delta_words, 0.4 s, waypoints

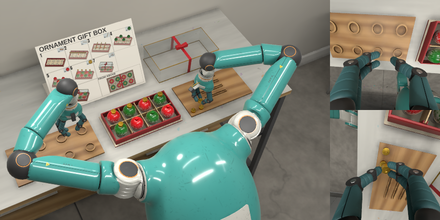R 229 1474 1221, -1 100 2, -69 -2 73, 11, tips 0 -15 145, 12 13 146, -12 13 147. L -280 1411 1001, -4 100 -1, 88 4 47, 23, tips 0 21 145, 12 -19 146, -12 -19 147. Base. Camera 1543, 4 79 62, 100 -5 0

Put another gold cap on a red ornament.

R left 97 up 32 near 38 ccw 27 close 11t500509496i500495498m500494498 L right 0 open 1t500500500i500500500m500500500 B500500500
